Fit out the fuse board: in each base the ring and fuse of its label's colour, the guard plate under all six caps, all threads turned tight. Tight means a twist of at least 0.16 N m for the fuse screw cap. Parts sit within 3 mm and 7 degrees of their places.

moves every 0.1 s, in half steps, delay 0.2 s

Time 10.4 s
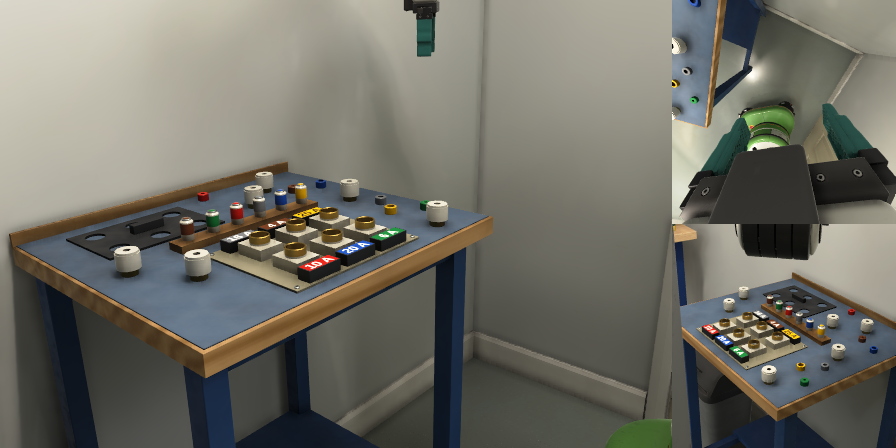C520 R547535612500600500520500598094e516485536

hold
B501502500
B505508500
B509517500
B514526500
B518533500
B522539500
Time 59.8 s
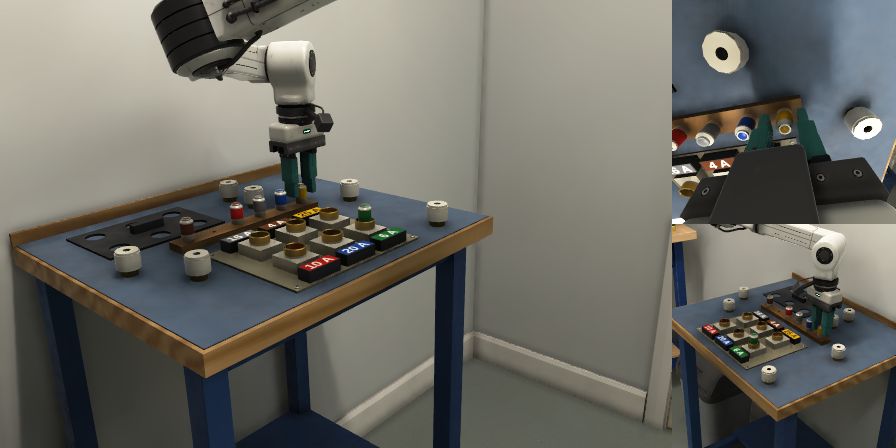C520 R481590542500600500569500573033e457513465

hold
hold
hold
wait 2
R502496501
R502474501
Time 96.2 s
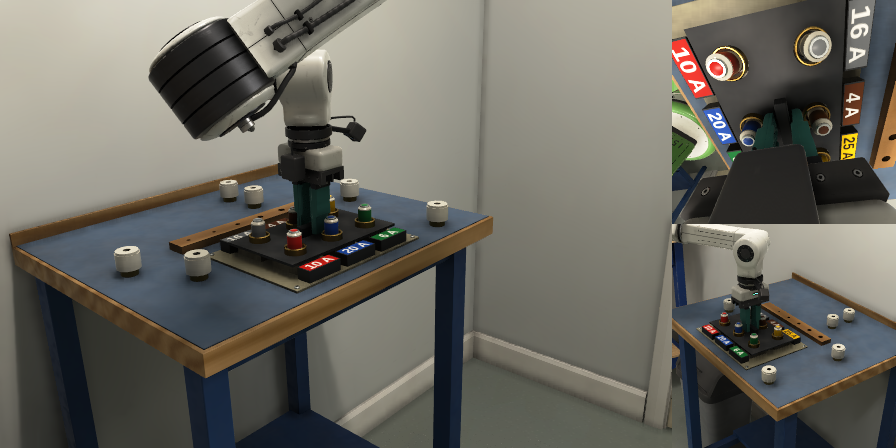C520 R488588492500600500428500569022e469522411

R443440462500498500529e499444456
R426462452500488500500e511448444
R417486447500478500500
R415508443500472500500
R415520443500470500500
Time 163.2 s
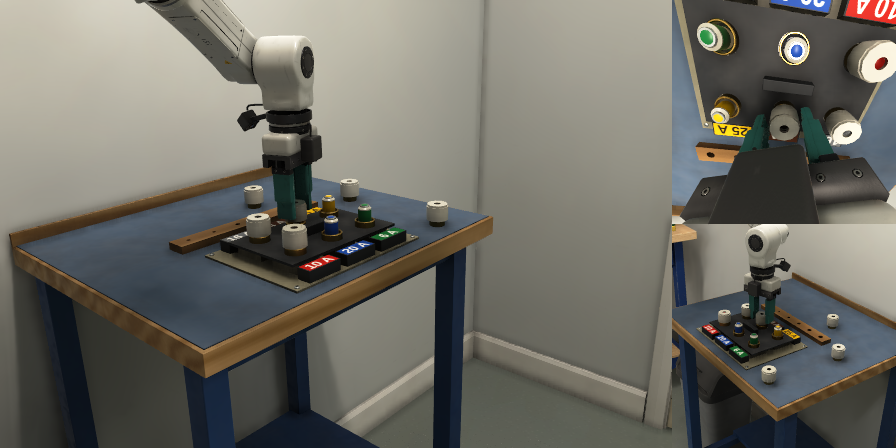C520 R481585499500600500468500405043e450481437

R500500500498376499500
R500500500499378502500e513546473
R502500501499378502500
R502500501500378500500
R500500500500376500500e521554470
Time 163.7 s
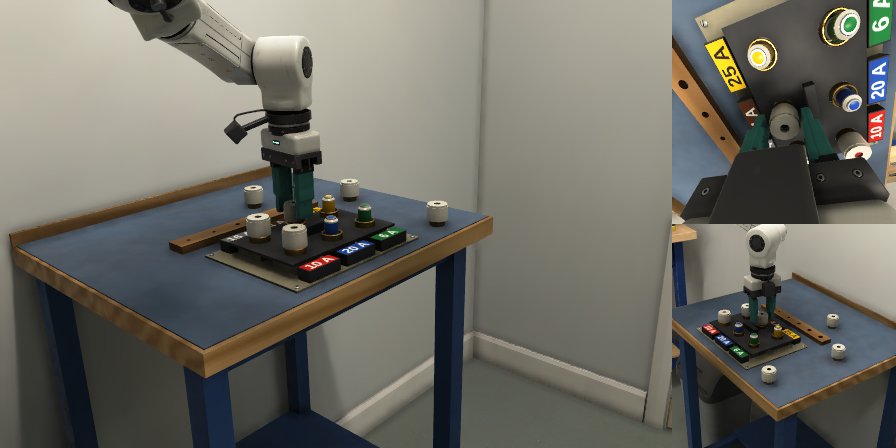C520 R481585499500600500571500430043e453494429

R500498500500376500500
R500498500500378500500
R500500500500378500500e530558480
R500500500500378500500
R500500500500378500500
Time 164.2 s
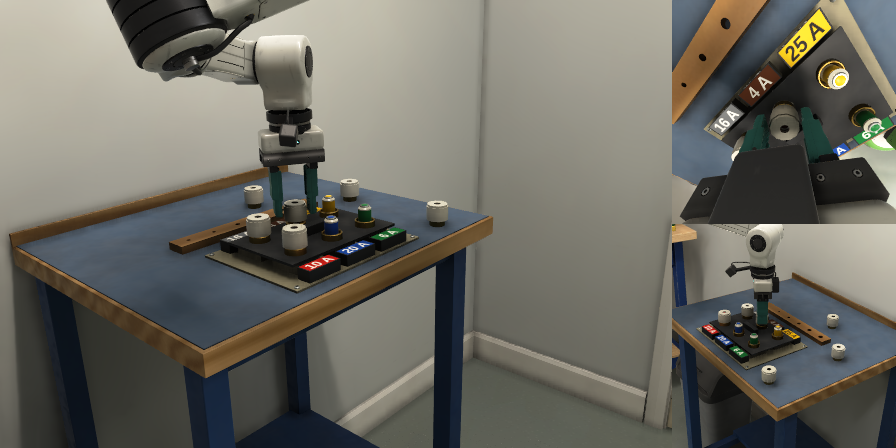C520 R481585499500600500594500534043e459509421

R502500501500382500500e528548490
R502500501500386500500
R500500500500386500500e535552494
R501500498500382500500
R500500500500378500500e549564498
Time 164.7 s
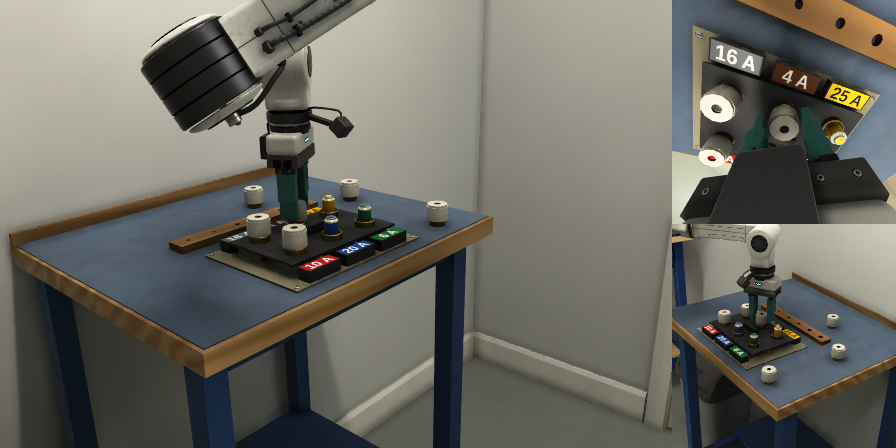C520 R481585499500600500514500599043e467523417

R500500500500378500500
R500500500500378500500
R500500500500380500482e561566513
R500498500500418500500
R500498500500466500500
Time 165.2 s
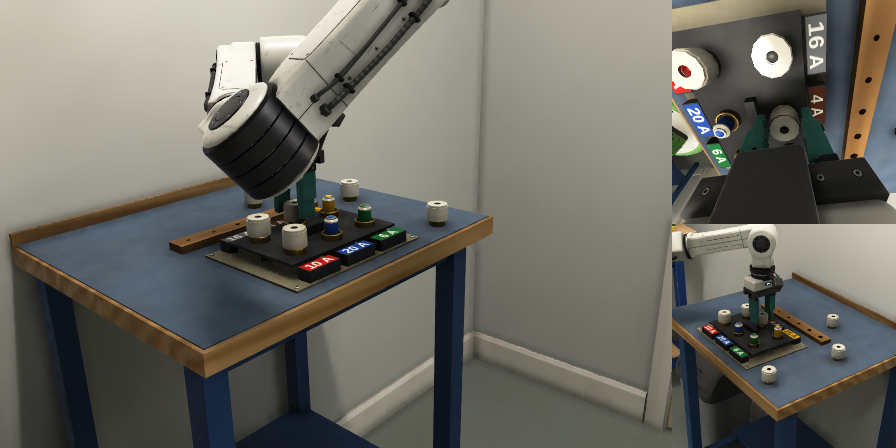C520 R481585499500600500418500557043e482541417

hold
hold
hold
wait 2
R499500502499548502500
R499500502499596502500e444444489
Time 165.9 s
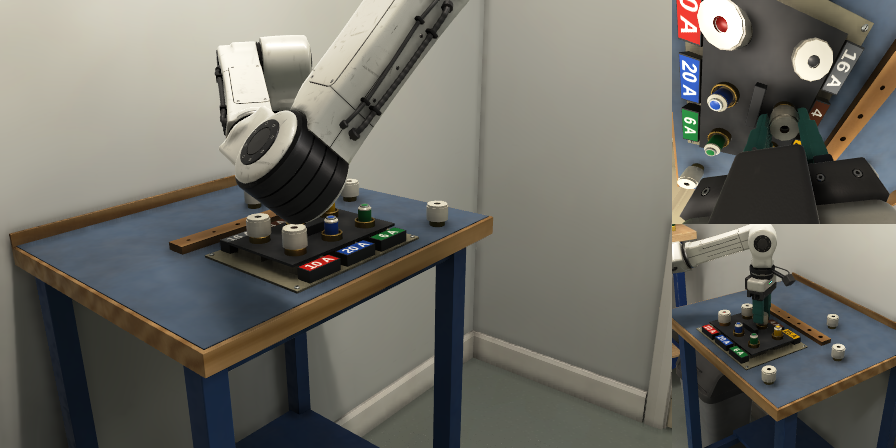C520 R481585499500600500403500523036e487547418

R499500502500618500500
R500500500500620500500e438428493
R500500500499622502500
R500500500499622502500
R500500500502620501500e452430508
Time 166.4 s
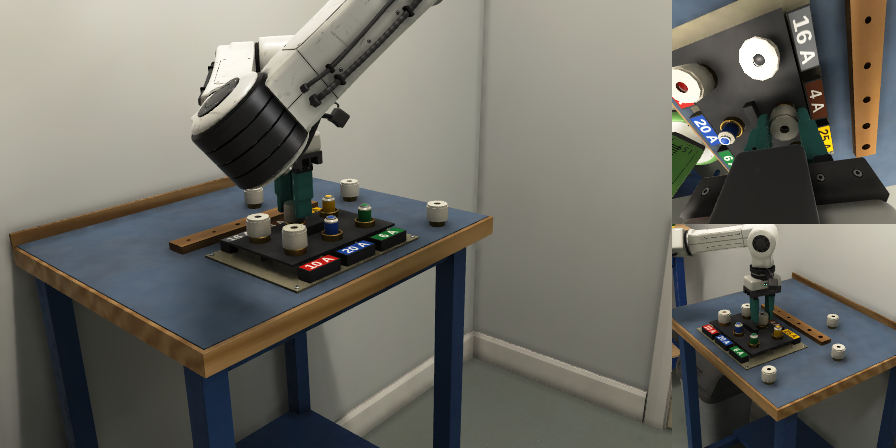C520 R481585499500600500445500583036e476534417

R500500500500620500500
R500500500500620500500
R500500500502618501500e463436516
R500500500502618501500
R500500500500618500500
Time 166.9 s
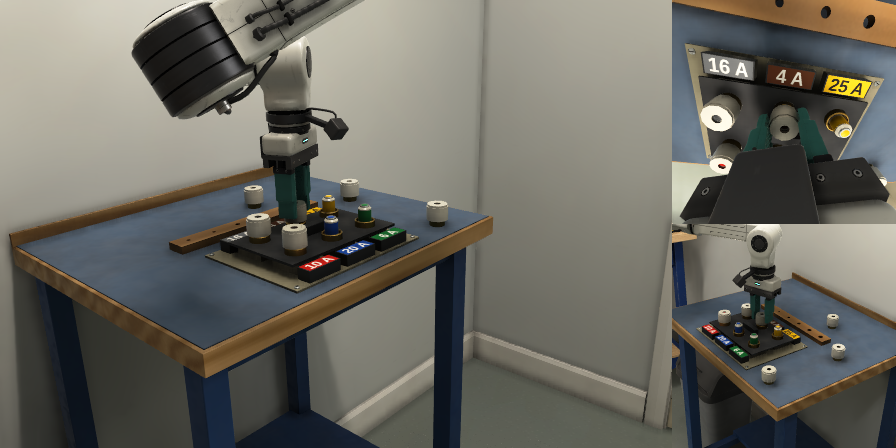C520 R481586499500600500559500581036e461513420

R501500498500618500500e472440526
R501500498500618500500
R501500498500618500500
R498500499500618500500e480446528
R498500499500620500500
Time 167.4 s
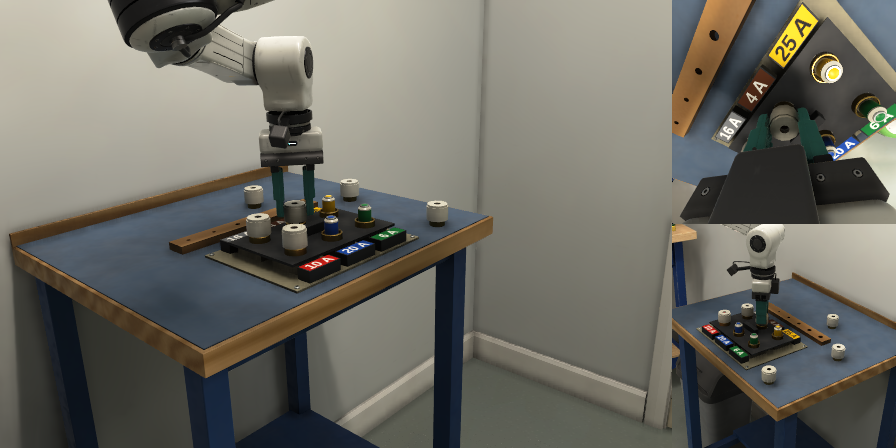C520 R481586499500600500600500497036e455501425

R498500499500620500500
R498500499500618500500e486450533
R498500499501618503500
R498500499501618503500
R498500499502618501500e493452537
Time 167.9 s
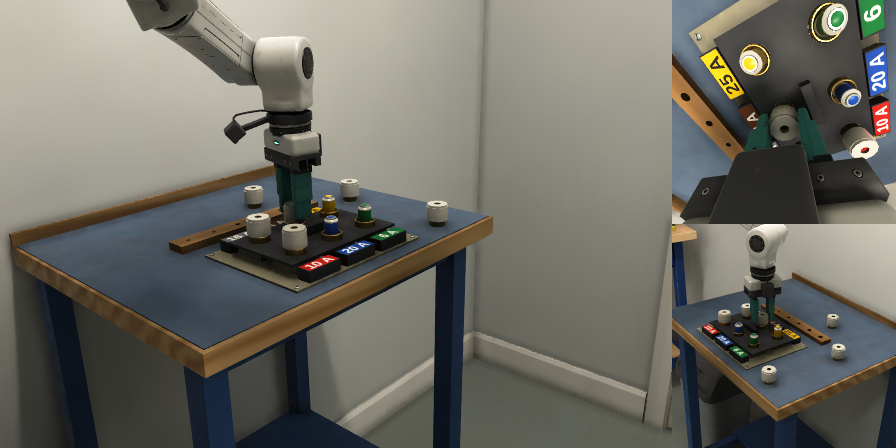C520 R481586499501600500544500410036e451488433

R498500499502620501500
R498500499501620503500
R497500501501618503500
R497500501500610500510
R499500502500570500508
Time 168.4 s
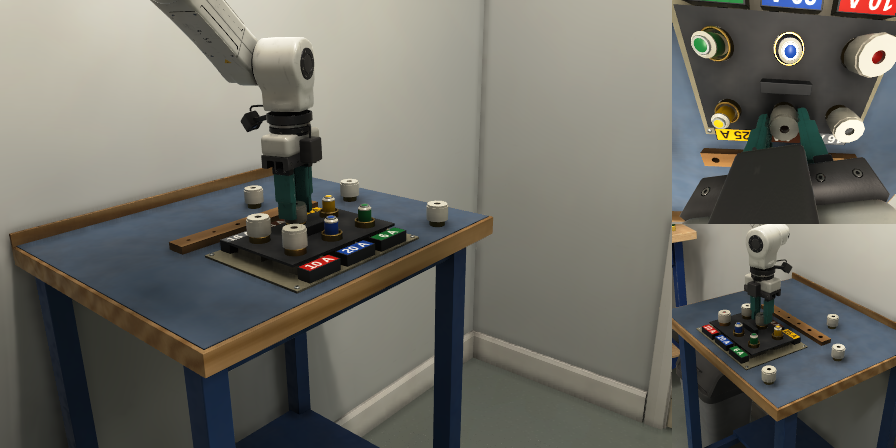C520 R481586499500600500442500419036e449476443

R499500502502528501500
hold
hold
R500500500500498500500
R501500498500490500500
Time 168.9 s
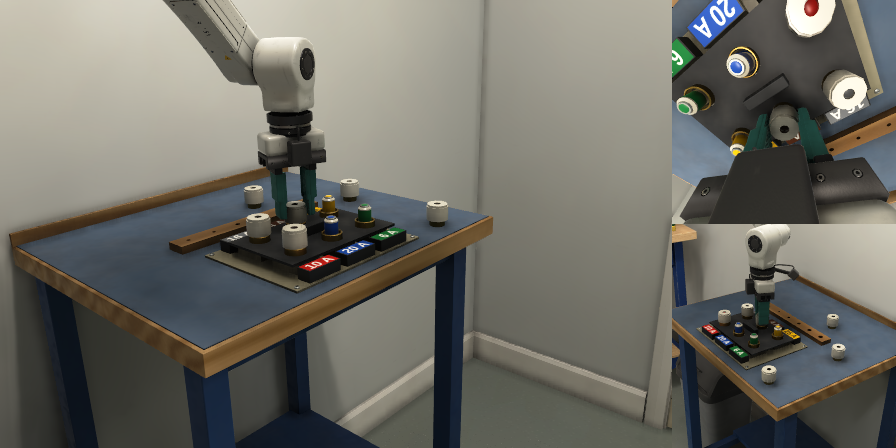C520 R481586499500600500408500460044e449472447

R501500498500454500500e502538464
R500500500500412500500
R500500500500390500500
R502498501500388500500
R502500501500388500500e508542470
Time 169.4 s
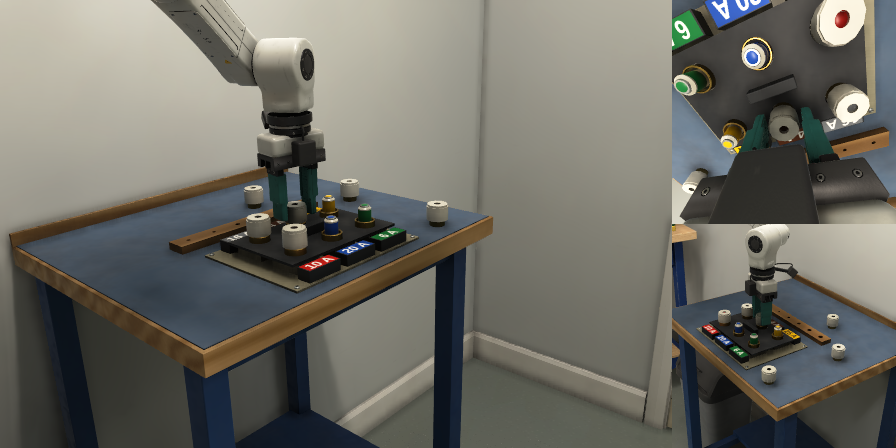C520 R481586499500600500434500425044e449480439

R500500500500388500500
R500500500500386500500
R500500500500386500500e512544470
R500500500500388500500
R500498500500388500500
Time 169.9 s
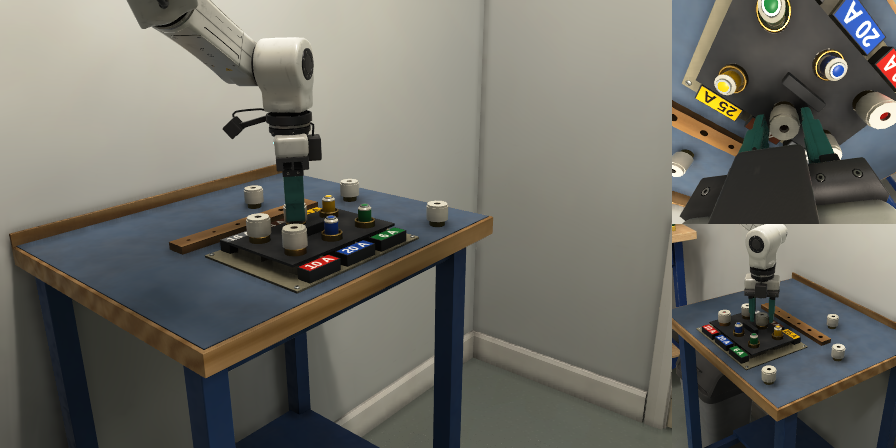C520 R481586499500600500520500402044e451490431

R500498500500386500500
R500500500498386499500e519548478
R500500500498388499500
R500500500500396500482
R502500501500432500500
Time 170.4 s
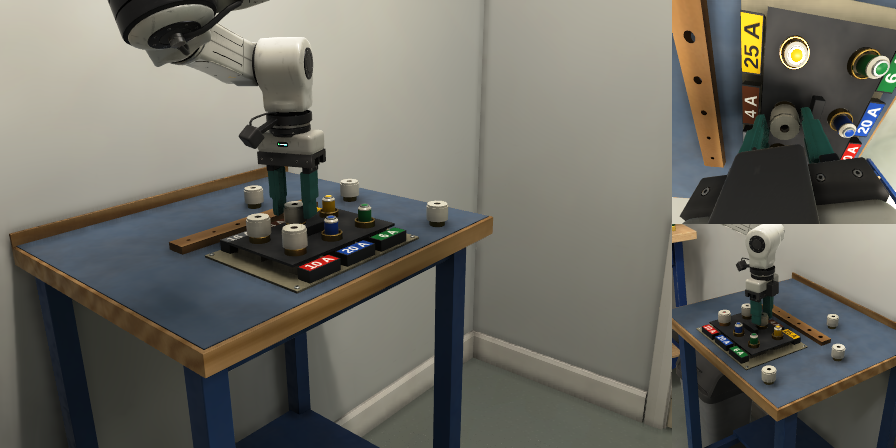C520 R481586499500600500595500467044e456503424

R500500500
hold
hold
hold
R500500500499506502500
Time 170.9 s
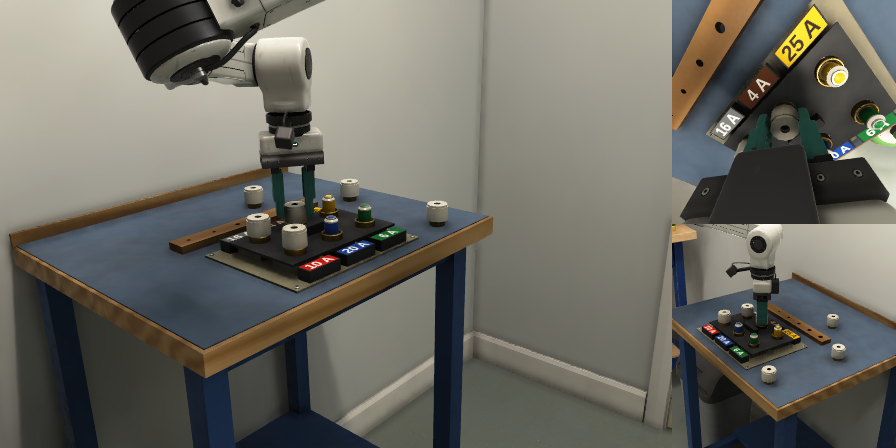C520 R481586499501600500599499517034e459510421

R500500500499544502500
R500500500500584500500e478454520
R500500500500604500500
R500500500500608500500
R500500500502608501500
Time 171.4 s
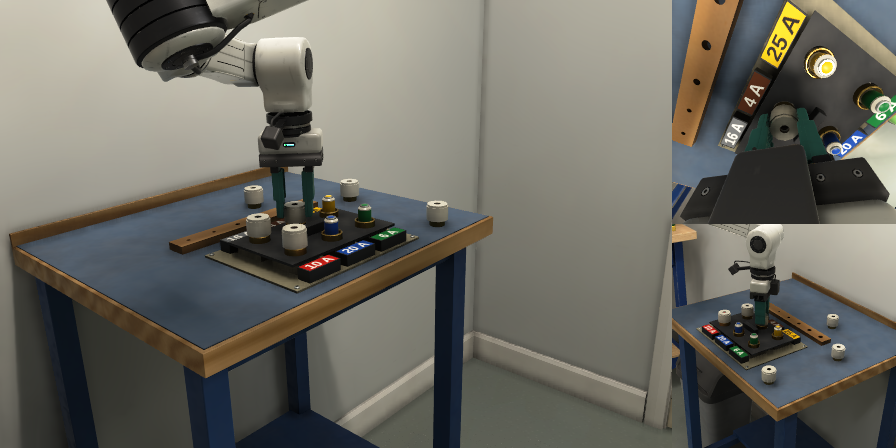C520 R481586499500600500599500487034e457505423

R500500500502608501500e482448529
R498500499500608500500
R500500500500608500500
R500500500502608501500
R500500500502608501500e490456534
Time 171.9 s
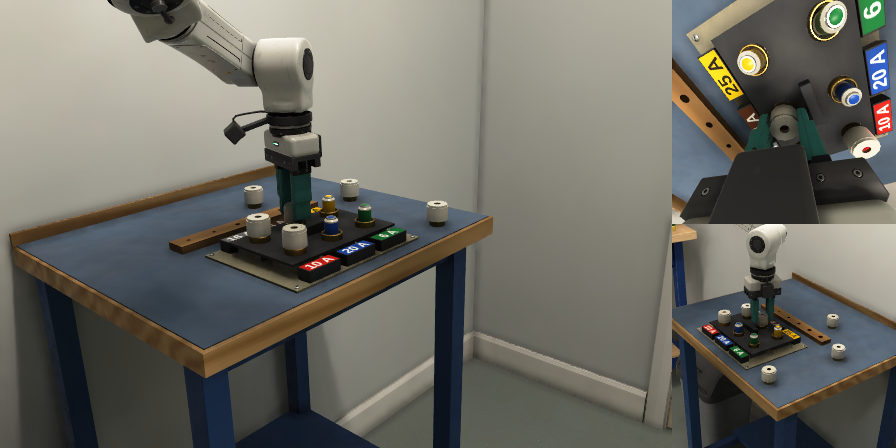C520 R481586499501600500544499410034e452492430

R500500500502608501500
R500500500502604501500
R500500500502584501500
R500500500500560500500
R500500500500534500500
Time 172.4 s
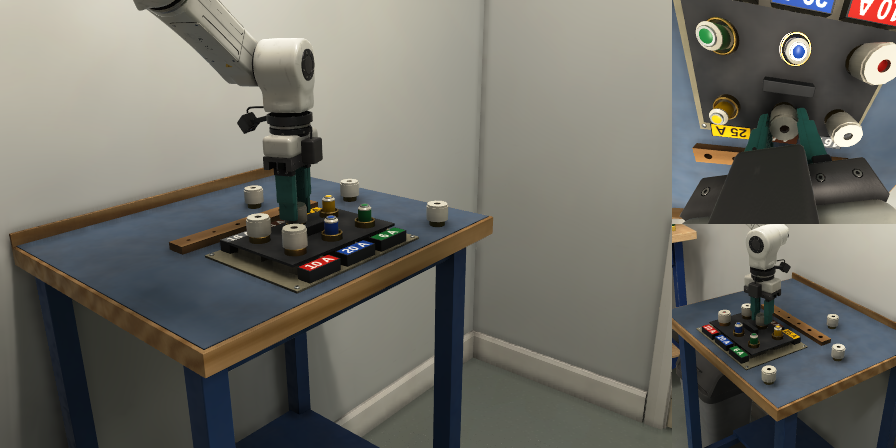C520 R481586499500600500451500413034e449481438

R500500500500516500500
hold
hold
R500500500500504500512
hold
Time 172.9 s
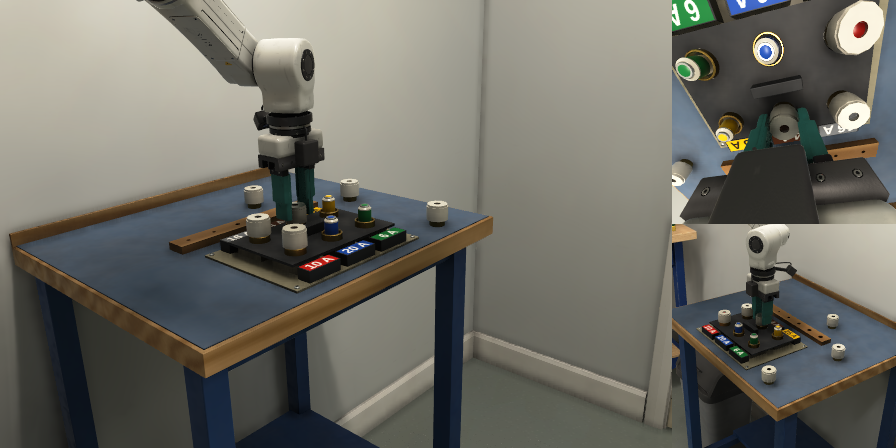C520 R481586499500600500430500429035e449479440

hold
hold
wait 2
R500486500
R498466503
R490452522500476500503e500466504
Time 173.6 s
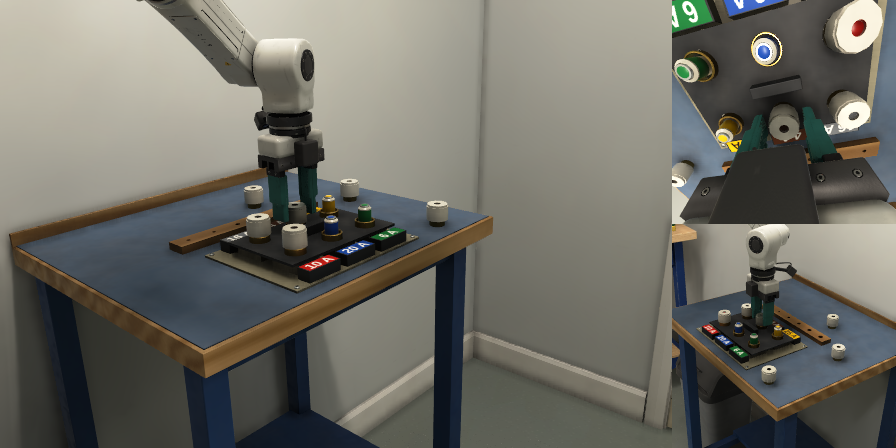C520 R481586499500600500429500430047e449479440

R477454549500434500500e498484515
R466466573500402500500e497510530
R461484586500392500500e495524545
R458498591500392500500e496530557
R457510593500392500500e500538566
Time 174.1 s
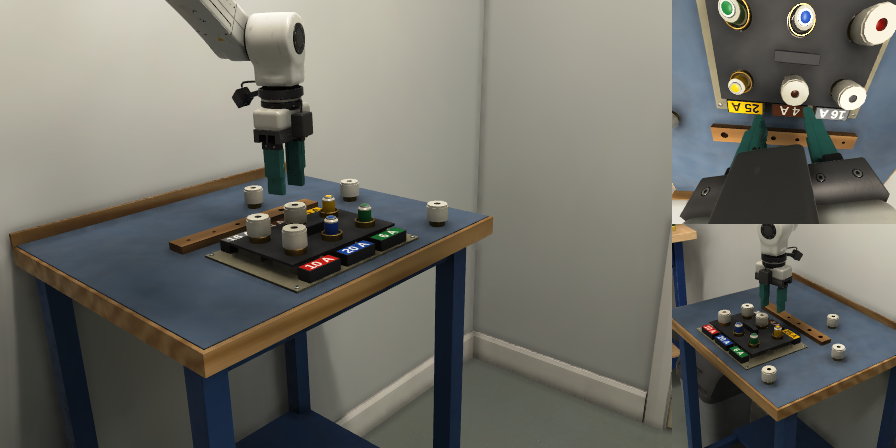C520 R476577508500600500462500407050e449475443

R457516593500390500500e502540563
R458520591500390500500e506540567
R460522588500390500500e509538569
R463524583501392503500e512534569
R467524571501392503500e514532558
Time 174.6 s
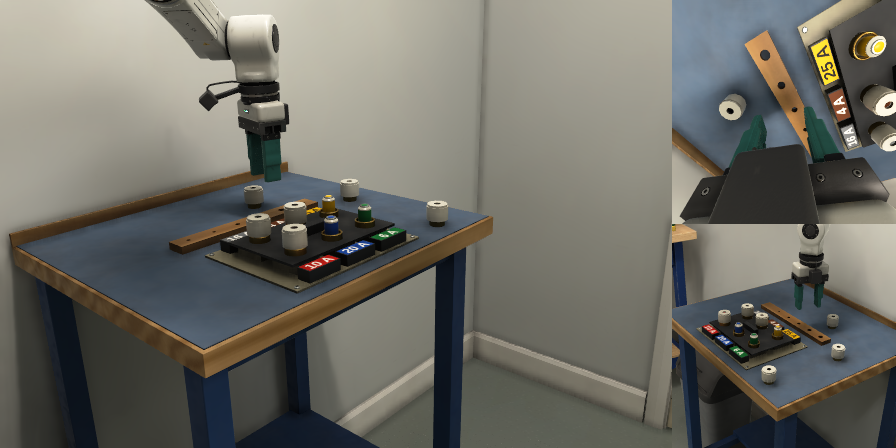C520 R465579533501600500558499418050e449485460

R475524553500390500500e513528546
R484518532500414500500
R494508515502458501500
hold
hold
